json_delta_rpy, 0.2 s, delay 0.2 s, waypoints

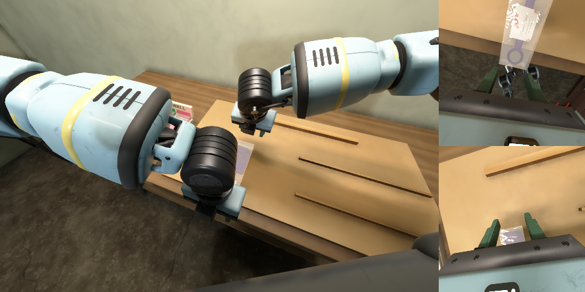R 584 -172 74, 38 -23 -90, -51 -86 0, 53. L 352 -19 51, 2 -1 -100, -51 -86 0, 57. Base. Head -8 49. Camera 218 -10 438, 65 -9 -75, -14 -99 0

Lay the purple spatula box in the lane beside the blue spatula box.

{"right": {"position": {"x": -23.8, "y": -47.9, "z": 34.1}, "rotation": {"roll": 5.4, "pitch": 8.7, "yaw": 0.4}, "grip": 0.66}, "left": {"position": {"x": 35.6, "y": -21.8, "z": 16.7}, "rotation": {"roll": 0.2, "pitch": 1.2, "yaw": 0.0}, "grip": 0.77}, "base": {"forward": -0.2, "left": -0.2, "turn_left": 0.0}}
